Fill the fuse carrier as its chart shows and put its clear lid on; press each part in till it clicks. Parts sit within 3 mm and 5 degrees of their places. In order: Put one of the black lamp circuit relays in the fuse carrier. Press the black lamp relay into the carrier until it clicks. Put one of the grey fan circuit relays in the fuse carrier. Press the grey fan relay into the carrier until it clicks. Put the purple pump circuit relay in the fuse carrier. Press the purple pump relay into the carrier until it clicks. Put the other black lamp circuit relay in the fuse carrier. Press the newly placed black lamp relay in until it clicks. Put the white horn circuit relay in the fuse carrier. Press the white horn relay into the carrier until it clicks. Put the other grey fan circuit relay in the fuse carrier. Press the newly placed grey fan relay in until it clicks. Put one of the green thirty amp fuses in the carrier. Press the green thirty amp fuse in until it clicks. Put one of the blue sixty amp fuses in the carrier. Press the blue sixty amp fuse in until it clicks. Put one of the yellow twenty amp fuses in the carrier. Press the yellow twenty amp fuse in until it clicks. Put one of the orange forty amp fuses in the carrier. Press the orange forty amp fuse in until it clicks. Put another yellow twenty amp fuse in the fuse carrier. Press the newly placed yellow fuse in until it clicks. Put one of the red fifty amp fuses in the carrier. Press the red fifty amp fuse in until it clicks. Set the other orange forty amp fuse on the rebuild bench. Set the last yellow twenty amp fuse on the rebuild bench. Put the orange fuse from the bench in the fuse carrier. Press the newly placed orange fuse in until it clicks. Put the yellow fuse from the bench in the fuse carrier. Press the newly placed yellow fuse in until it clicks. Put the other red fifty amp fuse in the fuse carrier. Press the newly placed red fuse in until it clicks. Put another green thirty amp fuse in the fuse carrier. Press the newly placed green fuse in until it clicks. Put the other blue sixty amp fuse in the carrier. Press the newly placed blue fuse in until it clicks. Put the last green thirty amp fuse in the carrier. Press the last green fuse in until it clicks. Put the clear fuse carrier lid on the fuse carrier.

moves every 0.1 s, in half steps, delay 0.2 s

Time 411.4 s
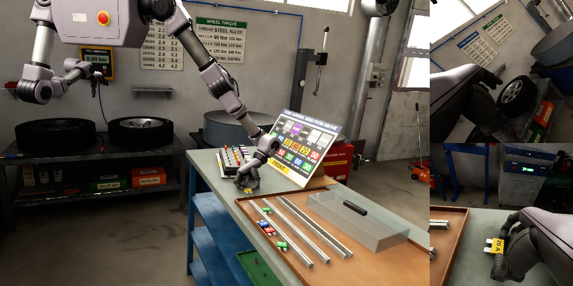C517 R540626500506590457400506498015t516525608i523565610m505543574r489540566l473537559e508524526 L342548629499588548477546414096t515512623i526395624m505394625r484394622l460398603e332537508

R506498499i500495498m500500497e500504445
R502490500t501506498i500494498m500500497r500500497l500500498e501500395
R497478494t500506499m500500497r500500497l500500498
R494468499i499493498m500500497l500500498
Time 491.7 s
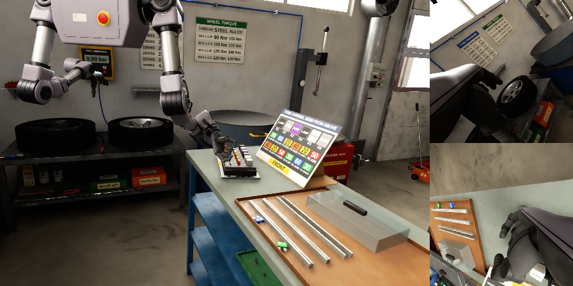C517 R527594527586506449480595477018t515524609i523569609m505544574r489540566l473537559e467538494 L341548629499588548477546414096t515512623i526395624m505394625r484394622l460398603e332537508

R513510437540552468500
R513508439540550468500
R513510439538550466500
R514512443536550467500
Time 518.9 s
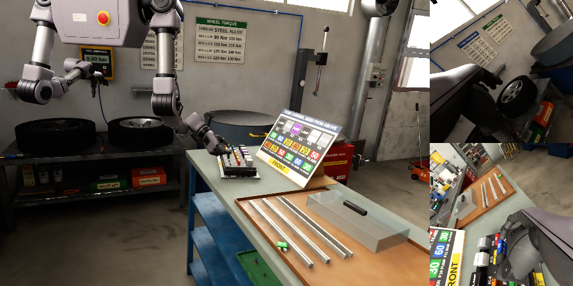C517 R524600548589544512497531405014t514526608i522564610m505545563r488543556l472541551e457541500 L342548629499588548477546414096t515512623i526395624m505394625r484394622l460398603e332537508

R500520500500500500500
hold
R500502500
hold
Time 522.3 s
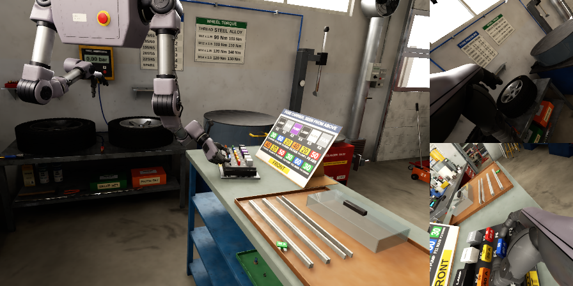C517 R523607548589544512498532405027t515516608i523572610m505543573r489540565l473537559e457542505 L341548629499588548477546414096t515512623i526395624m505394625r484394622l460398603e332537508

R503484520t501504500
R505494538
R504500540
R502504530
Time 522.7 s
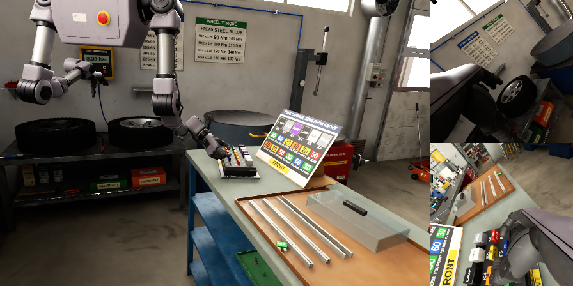C517 R524603550589544512498531405024t515519608i523572609m505543574r489540566l473537559e457541503 L341548629499588548477546414096t515512623i526395624m505394625r484394622l460398603e332537508

R500510512
R499512504
R496514501
R496512501
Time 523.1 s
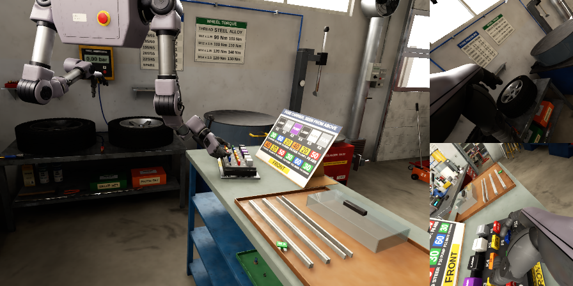C517 R524604555589544512498531405024t515520608i523572609m505543574r489540566l473537559e458542509 L342548629499588548477546414096t515512623i526395624m505394625r484394622l460398603e332537508

R498514500
R496516501i500501501
R494518503
R492518503i500502502
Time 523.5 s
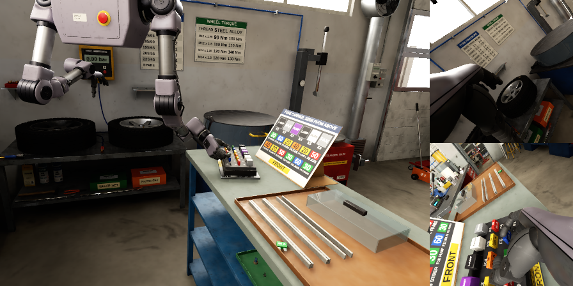C517 R524606556589543512498531405023t515520608i523571608m505543574r489540566l473537559e457542511 L342548629499588548477546414096t515512623i526395624m505394625r484394622l460398603e332537508

R493516497
R495516493
Ri500504503
R498514498i500506503
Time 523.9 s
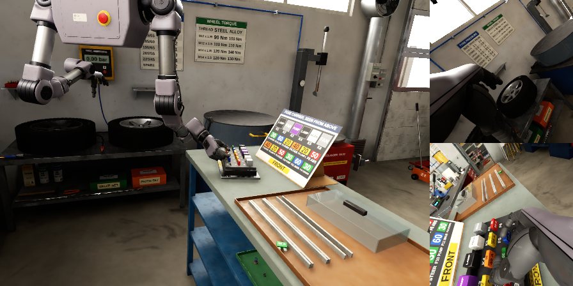C517 R524606556589544511498529404022t515520608i523569608m505543574r489540566l473537559e457542512 L342548629499588548477546415096t515512623i526395624m505394625r484394622l460398603e332537508

Ri501507503
Ri501508503
hold
Ri501508503
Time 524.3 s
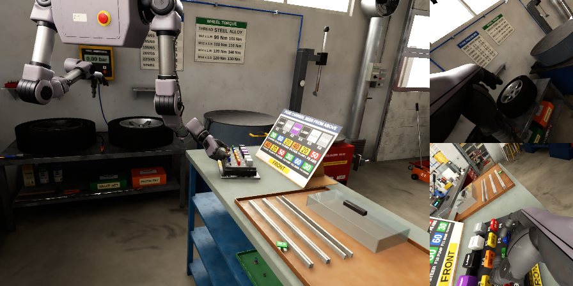C517 R524606556589544511498529404022t515520608i523570609m505543574r489540566l473537559e457542512 L342548629499588548477546414096t515512623i526395624m505394625r484394622l460398603e332537508

R497512496
R499496496i501509504
R503476493
R505454493
R510444497504502499500i500497498
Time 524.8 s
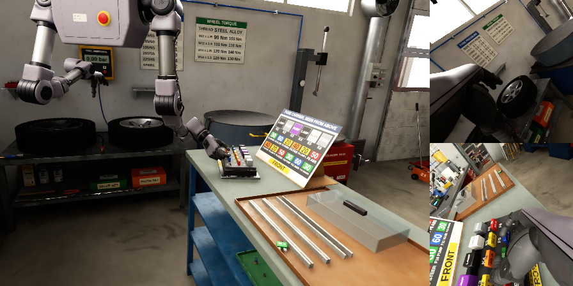C517 R523606556589545511497530405025t515520608i523576612m505543574r489540566l473537559e457543512 L342548629499588548477546414096t515512623i526395624m505394625r484394622l460398603e332537508

R523456495503506508500i500494497
R537476491502510514500
R533488493501508510500
R514496498501504504500
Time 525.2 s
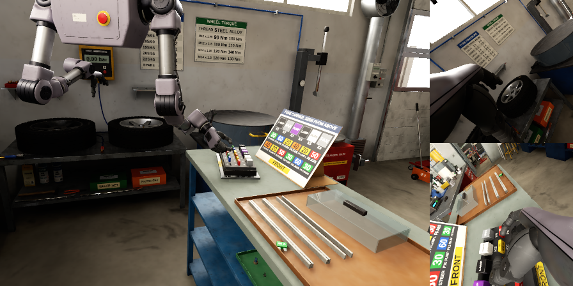C517 R526597554587547510494532405024t515520608i523574610m505543574r489540566l473537559e459542506 L341548629499588548477546415096t515512623i526395624m505394625r484394622l460398603e332537508

hold
hold
B500500499
B498498492
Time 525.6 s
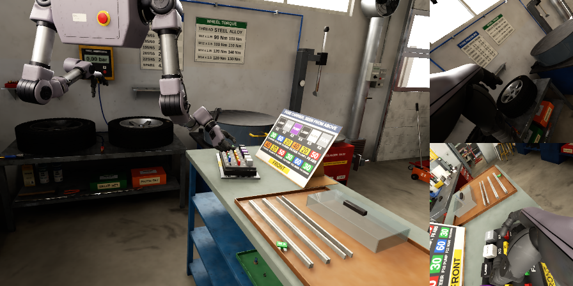C517 R529596554586550508490532406024t515520608i523573610m505543574r489540566l473537559e464541506 L341548629499588548477546414096t515512623i526395624m505394625r484394622l460398603e332537508

B494494479
B489489464
B484484449
B480481437
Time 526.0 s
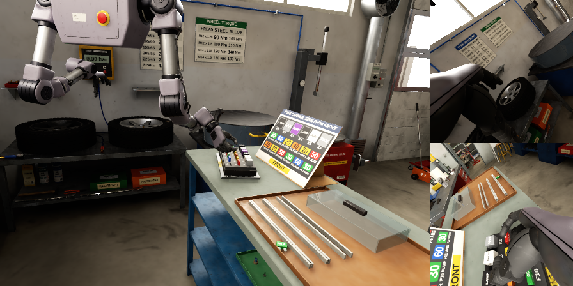C517 R532596548586550505487532406024t515520608i523573610m505543574r489540566l473537559e464541503 L347548630501588548474546415096t515512623i526395624m505394625r484394622l460398603e333537508

B478479430
B476478423
B476478421
B477479426
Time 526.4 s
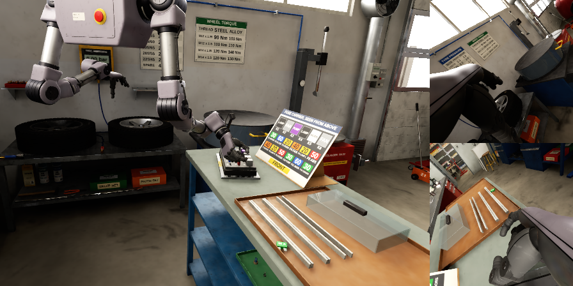C517 R541596513586550489470532410024t515520608i523573610m505543574r489540566l473537559e467541484 L374548628509588547459546421096t515512623i526395624m505394625r484394622l460398603e338537511

B478480430
B482482439
B485486450
B490490465
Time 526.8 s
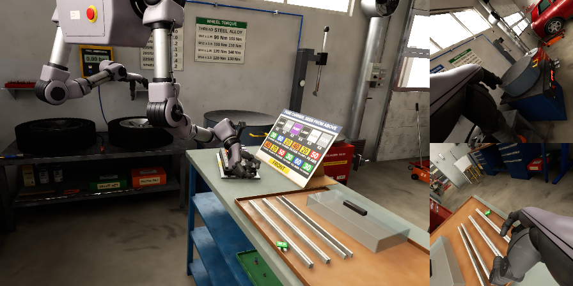C517 R544596473582550472452532418024t515520608i523573610m505543574r489540566l473537559e465541459 L404548619519588544444546431096t515512623i526395624m505394625r484394622l460398603e345537512

B494494481
hold
hold
hold
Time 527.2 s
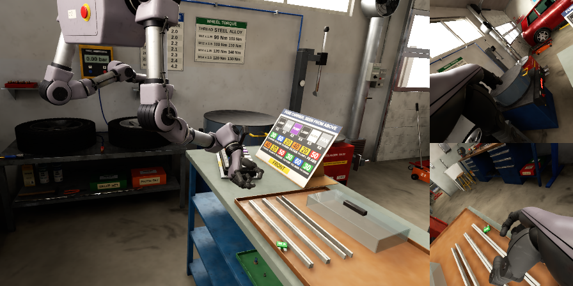C517 R542596455579550465445532423024t515520608i523573610m505543574r489540566l473537559e462541446 L416548614523588542438546437096t515512623i526395624m505394625r484394622l460398603e348537513

hold
hold
R512506486506510501500t500498500i500502500
R524514472513520504500t500494502i501506502
